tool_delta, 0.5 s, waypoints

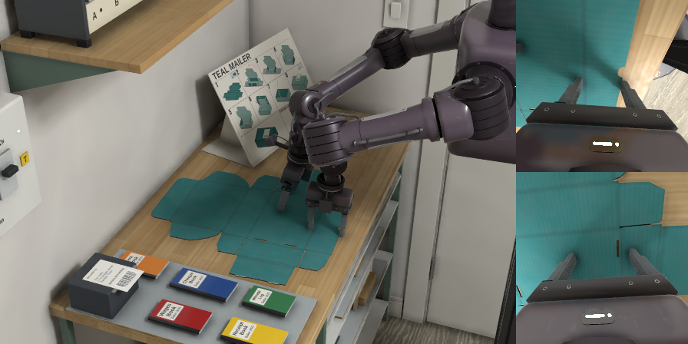R 69 1182 1782, -22 97 7, 31 0 95, 100. L 165 1185 1637, -4 100 1, 95 4 -32, 72. Base. Camera 1199, 0 53 85, 100 1 0

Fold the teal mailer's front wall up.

R503500503500499500501 L499495502500500500498 B500500500
